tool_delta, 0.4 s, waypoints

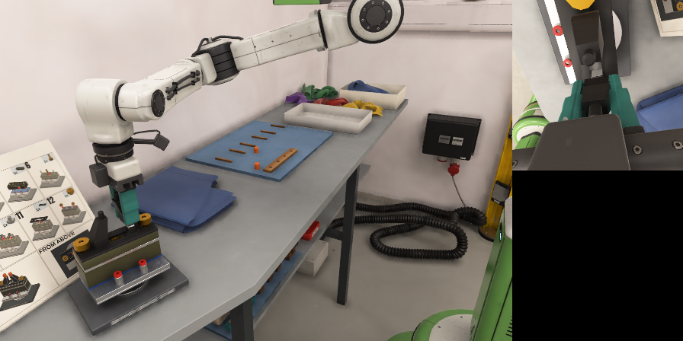R -264 381 631, 0 100 0, -67 0 74, 27. Base. Camera 1397, -1 42 91, 100 3 0

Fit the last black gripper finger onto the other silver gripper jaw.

R499500509500500499474 B499500500
